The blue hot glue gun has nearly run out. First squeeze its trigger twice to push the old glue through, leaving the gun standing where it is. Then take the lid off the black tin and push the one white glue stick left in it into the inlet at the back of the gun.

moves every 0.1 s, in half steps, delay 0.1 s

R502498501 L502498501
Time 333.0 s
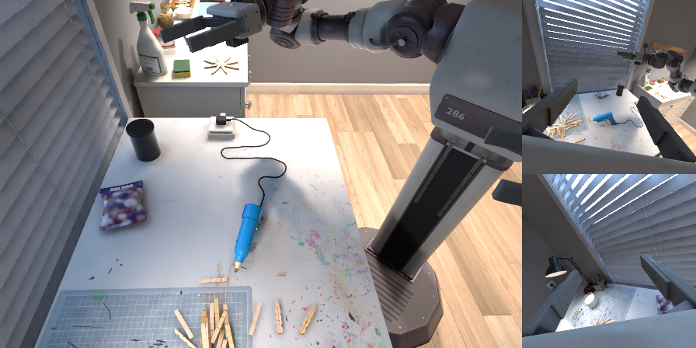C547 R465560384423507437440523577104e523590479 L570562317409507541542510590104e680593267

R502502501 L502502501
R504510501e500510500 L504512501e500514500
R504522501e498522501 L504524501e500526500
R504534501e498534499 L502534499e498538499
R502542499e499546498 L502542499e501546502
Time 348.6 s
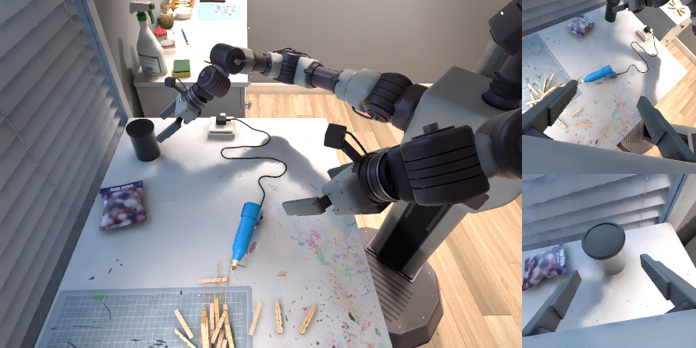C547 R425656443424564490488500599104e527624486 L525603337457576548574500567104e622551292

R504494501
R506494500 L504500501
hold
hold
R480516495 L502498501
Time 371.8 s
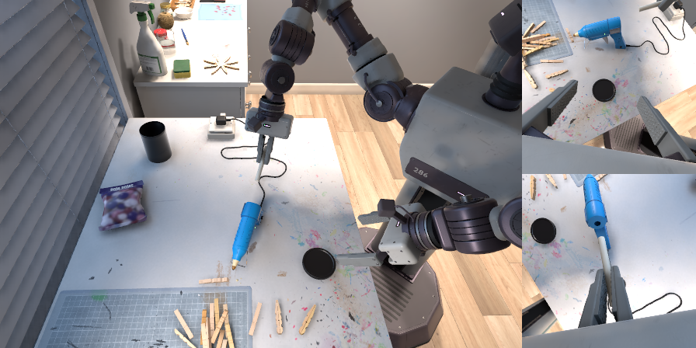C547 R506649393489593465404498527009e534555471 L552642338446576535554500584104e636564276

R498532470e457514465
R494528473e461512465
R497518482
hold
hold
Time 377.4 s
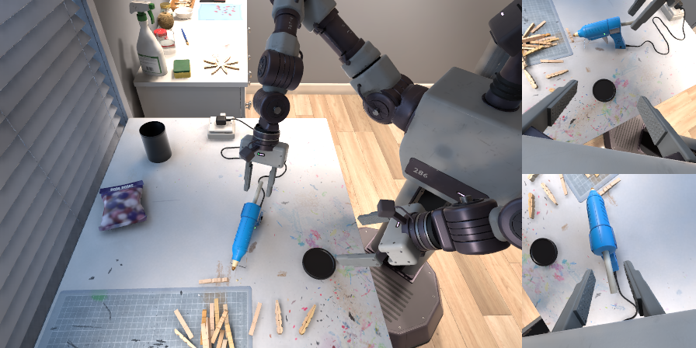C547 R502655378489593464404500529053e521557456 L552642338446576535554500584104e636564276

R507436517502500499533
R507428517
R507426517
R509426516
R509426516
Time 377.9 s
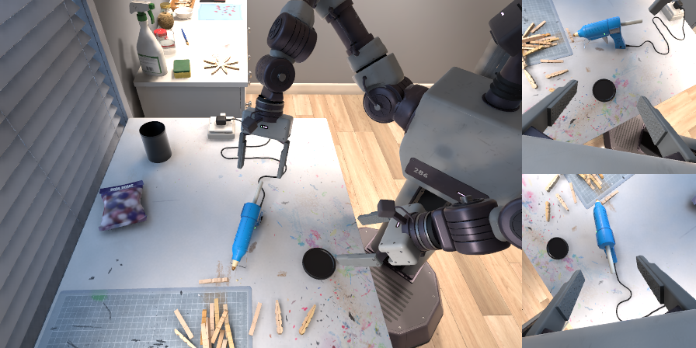C547 R503638383489593464404500530090e533550463 L552642338446576535554500584104e636564276

R506442513e538478510
R504470507
hold
hold
hold
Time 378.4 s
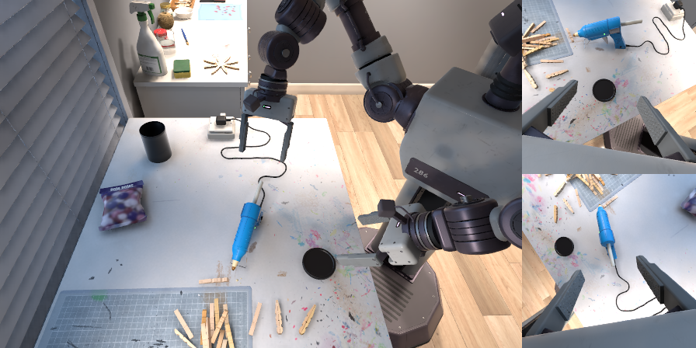C547 R504628385489593465404500529090e541546466 L552642338446576535554500584104e636564276

hold
hold
hold
hold
hold
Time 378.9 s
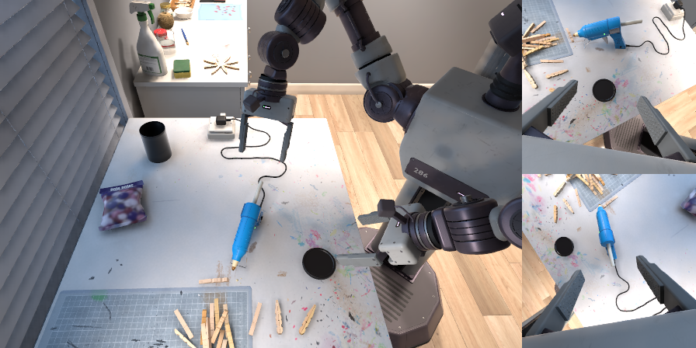C547 R504628385489593465404500529090e541546466 L552642338446576535554500584104e636564276

hold
hold
hold
hold
hold
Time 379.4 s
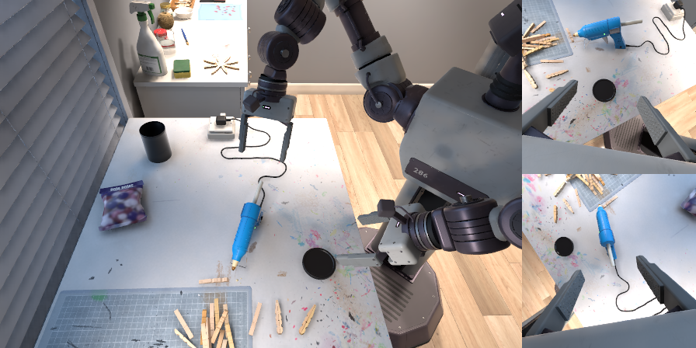C547 R504628385489593465404500529090e541546466 L552642338446576535554500584104e636564276

done
